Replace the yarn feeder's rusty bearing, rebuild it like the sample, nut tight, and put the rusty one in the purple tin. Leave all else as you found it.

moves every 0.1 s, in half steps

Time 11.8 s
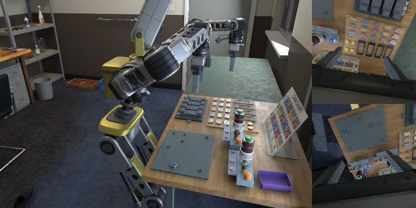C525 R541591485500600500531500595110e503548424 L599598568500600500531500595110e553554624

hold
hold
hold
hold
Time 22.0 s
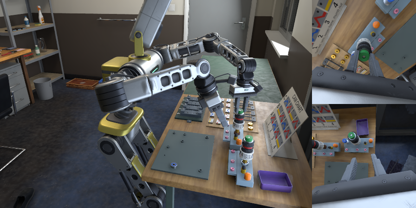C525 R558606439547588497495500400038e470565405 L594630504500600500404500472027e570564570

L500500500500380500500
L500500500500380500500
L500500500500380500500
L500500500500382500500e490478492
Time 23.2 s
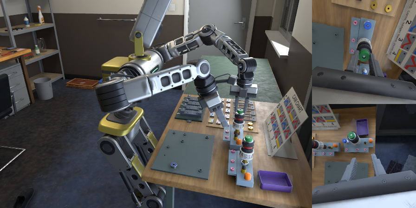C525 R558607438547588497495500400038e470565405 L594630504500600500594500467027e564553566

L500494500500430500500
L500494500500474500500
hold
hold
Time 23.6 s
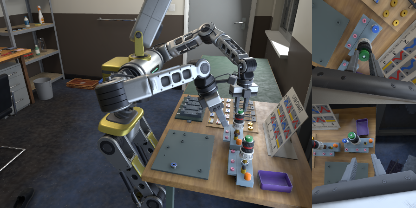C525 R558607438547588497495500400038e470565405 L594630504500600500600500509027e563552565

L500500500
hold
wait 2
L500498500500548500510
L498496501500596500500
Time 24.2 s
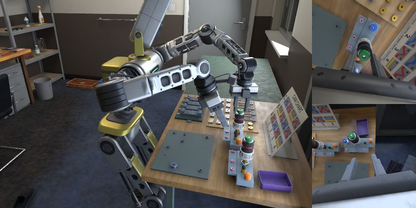C525 R558607438547588497495500400038e470565405 L594630504500600500600500496037e564553565

L498498501500618500500
L500500500500618500500
L500502500500618500500
L501500502500618500500
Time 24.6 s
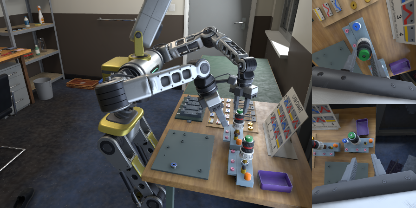C525 R558607438547588497495500400038e470565405 L594629504500600500553500415037e567557568

L500500500500618500500
L500500500500618500500
L500502500500618500500e505512504
L500502500500618500500
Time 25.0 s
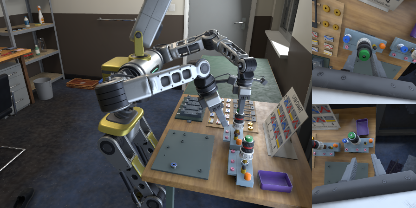C525 R558607439547588497495500400038e470565405 L594630504500600500469500405037e568561570

L500500500499620498500
L500500500499620498500
L500502500500618500500
L500500500500618500500
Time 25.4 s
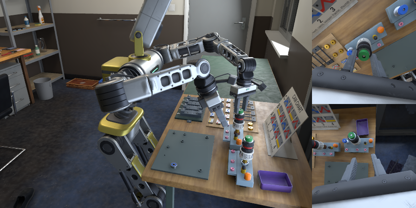C525 R558606439547588497495500400038e470565405 L594630504500600500412500453037e570564571

L500500500500618500500
L500500500500618500500
L500502500500618500500e503508501
L500500500500618500500
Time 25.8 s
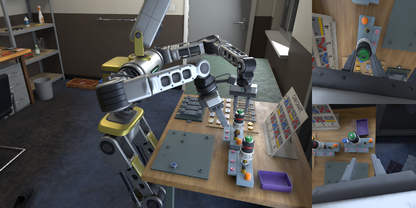C525 R558606438547588497495500400038e470565405 L594630504500600500412500547037e571567572

L500500500500618500500
L500500500500618500500
L500502500500618500500
L500500500500618500500
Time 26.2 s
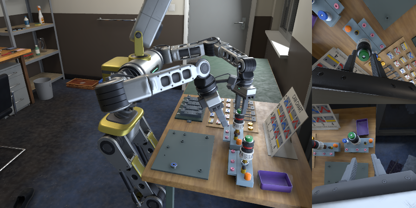C525 R558607439547588497495500400038e470565405 L594630504500600500479500598037e572570572

L500500500500618500500
L500500500500618500500e500502500
L500500500502618499500
L500500500500604500483
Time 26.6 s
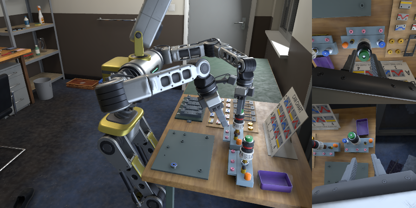C525 R558607438547588497495500400038e470566405 L594630504500600500560500580036e572572572

L500500500500522500500
L500502500500434500500
L500502500500390500500
L500502500500382500492
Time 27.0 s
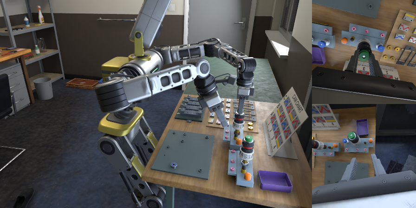C525 R558606438547588497495500400038e470565405 L594630504500600500520500598027e572572572

L500502500500380500500
L500502500500380500500e496484498
L500500500500380500500
L500500500500380500500
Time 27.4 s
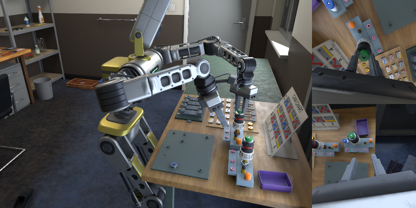C525 R558607438547588497495500400038e470565405 L594630504500600500437500577027e571569572

L500500500500382500500
L501500502500382500500
L501500502500380500500
L498500501500380500500e495482496
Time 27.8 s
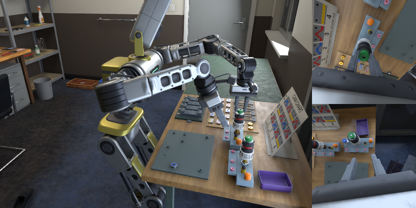C525 R558607438547588497495500400038e470565405 L594630504500600500401500512027e571567571

L498500501500380500500
L498500501500380500500
L498502501500382500500
L498502501500382500500
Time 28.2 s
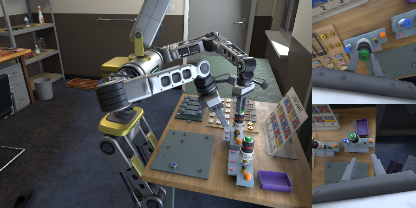C525 R558607439547588497495500400038e470565405 L594630504500600500435500424027e570564571

L498502501500382500500e493480493
L498502501501380502500
L498502501501380502500
L498502501500380500500
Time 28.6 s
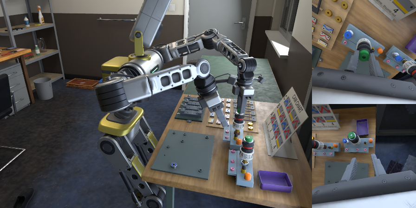C525 R558607439547588497495500400038e470565405 L594630504500600500506500400027e568560569

L498502501500382500500
L498500501500382500500
L498500501500380500500e487478490
L497500499500380500500
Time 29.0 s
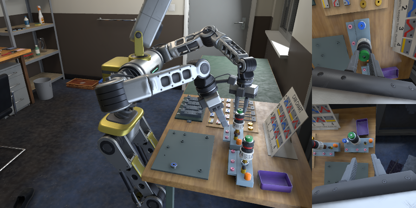C525 R558607438547588497495500400038e470565405 L594630504500600500581500441027e566556567

L499498498500382500500
L500496500500390500500
L500496500500430500500
L500496500500472500500
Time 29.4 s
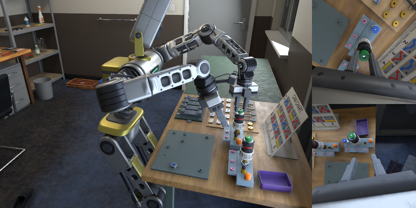C525 R558607438547588497495500400038e470566405 L594629504500600500600500510027e564552565

hold
hold
L500500500
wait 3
L500498500500550500510
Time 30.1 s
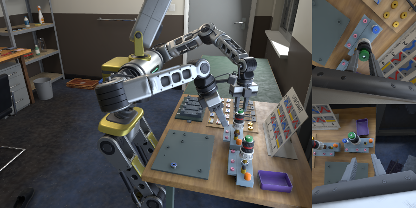C525 R558606439547588497495500400038e470566405 L594629504500600500599500513027e564552565

L500498500500598500500
L500498500500618500500
L500500500500618500500
L500502500500620500500
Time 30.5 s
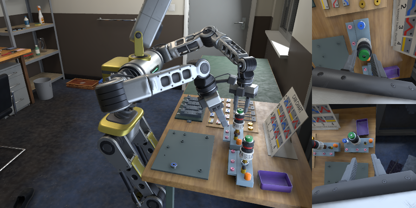C525 R558607438547588497495500400038e470566405 L594629504500600500572500431037e566556568

L500502500500620500500
L499500498500620500500
L498500501500618500500
L500500500500618500500
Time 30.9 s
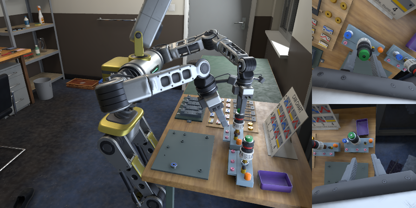C525 R558607438547588497495500400038e470566405 L594629504500600500503500400037e568561570

L500502500500620500500e505512504
L500500500500620500500
L500500500500618500500
L500500500500618500500
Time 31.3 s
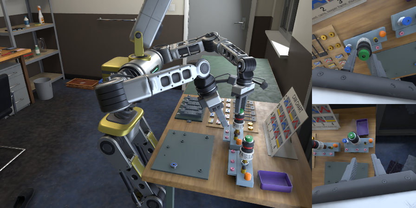C525 R558607438547588497495500400038e470566405 L594629504500600500425500434037e570564571

L500500500500620500500
L500502500500620500500
L500502500500620500500
L500500500500618500500e503508501
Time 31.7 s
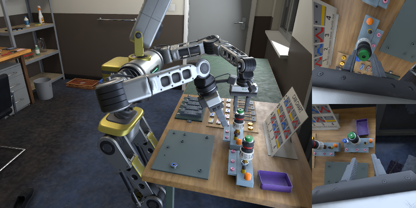C525 R558606438547588497495500400038e470566405 L594630504500600500401500516037e571568572

L500500500500618500500
L502500499500620500500
L500502500500620500500
L500500500500618500500
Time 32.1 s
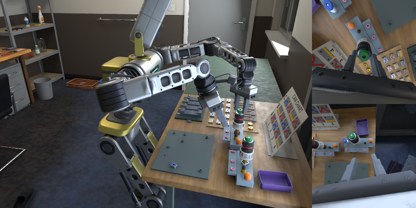C525 R558607438547588497495500400038e470566405 L594630504500600500458500591037e571570572

L500500500500618500500
L500500500500620500500
L500500500502620499500e500504500
L500500500502620499500
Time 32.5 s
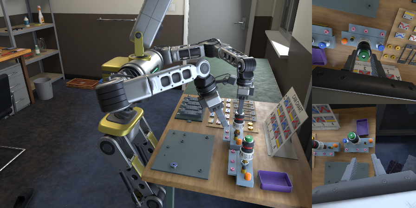C525 R558607439547588497495500400038e470566405 L594630504500600500543500590037e572572572

L500500500500604500483
L500502500500522500500
L500502500500434500500
L500502500500390500500
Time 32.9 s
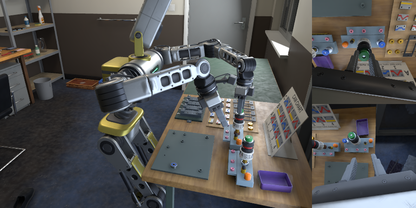C525 R558606438547588497495500400038e470566405 L594629504500600500541500591027e572573572

L500500500500380500492e497488499
L500500500500380500500
L500500500500380500500
L500500500500380500500e496486498
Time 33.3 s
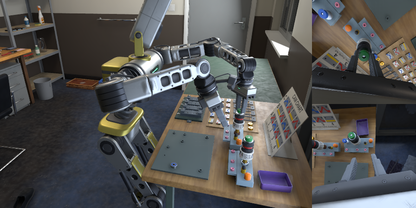C525 R558606439547588497495500400038e470566405 L594629504500600500466500594027e572571572

L500500500500382500500
L500500500500382500500
L500500500500380500500
L500500500500380500500
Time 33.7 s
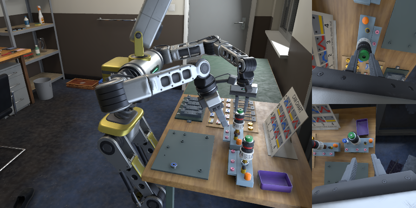C525 R558607439547588497495500400038e470566405 L594629504500600500406500534027e571568571

L500500500500380500500e494482499
L500500500500382500500
L498500501500382500500
L498500501500380500500
